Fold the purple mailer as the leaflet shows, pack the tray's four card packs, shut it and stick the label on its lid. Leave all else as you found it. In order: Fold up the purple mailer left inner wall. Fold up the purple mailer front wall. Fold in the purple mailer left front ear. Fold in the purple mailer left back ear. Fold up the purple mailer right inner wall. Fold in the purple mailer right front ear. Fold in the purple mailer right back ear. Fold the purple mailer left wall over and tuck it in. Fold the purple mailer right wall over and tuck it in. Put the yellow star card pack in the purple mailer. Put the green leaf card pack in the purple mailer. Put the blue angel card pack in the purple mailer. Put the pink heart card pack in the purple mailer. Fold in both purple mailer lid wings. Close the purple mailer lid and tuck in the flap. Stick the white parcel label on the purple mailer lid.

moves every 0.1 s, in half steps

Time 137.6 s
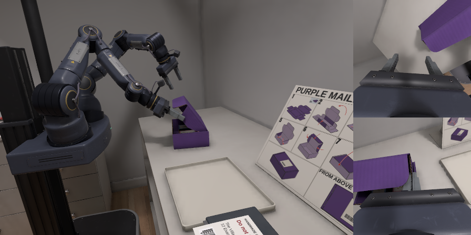C516 R506559465583556501499503400002e411469492 L501528525535590527445543428074e430467568

L498462504494482496500
hold
hold
hold
L498498498500500498500
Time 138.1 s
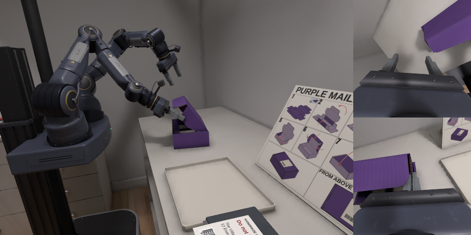C516 R506559465583557501499503400002e411469492 L501525525534590527449542425074e428465567

L504496498500502496500
L514490496500502490500
L526484494500502484500
L536476490502506476500
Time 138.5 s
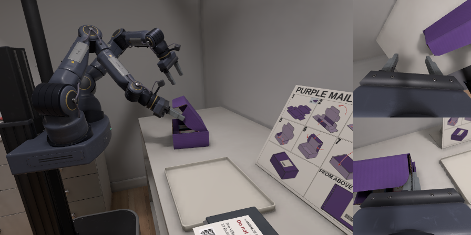C516 R506559465582557501499503400002e411469492 L504523525541587526451545425074e428465567

L546468488502508470500
L552458482500510466500
L558446476500514460500
L560434468502520454500e488486494
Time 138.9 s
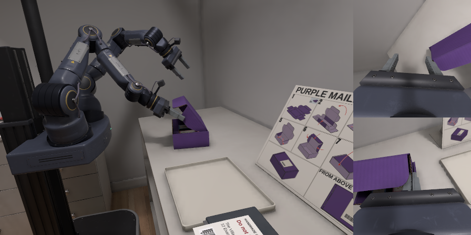C516 R506559465582557501499503400002e411469492 L515515521563574523459557429074e427463566

L558422456502526450500e484482492
L554412442502532448500e484484492
L544410430502536450500e486486492
L534408418504542450500e488486490
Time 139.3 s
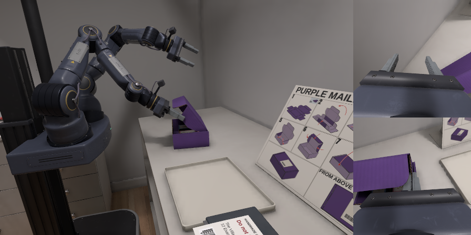C516 R506559465583557501499503400002e411469492 L527497510589545506468572438074e424460564

L524412410504548454500e490488492
L516428406504550460500e496492492
L508448406506552468500e504496490
L502470406508554476500e510500490
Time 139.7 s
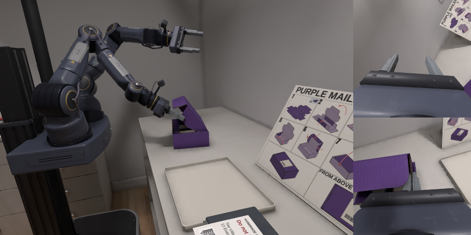C516 R506559465582557501499503400002e411469492 L532481490595518473471583452074e423458562

L496496414510554486500e514504488
L490520418512554496500e518508486
L482540426514552506500e522508484
L476554436514548516500e524508482
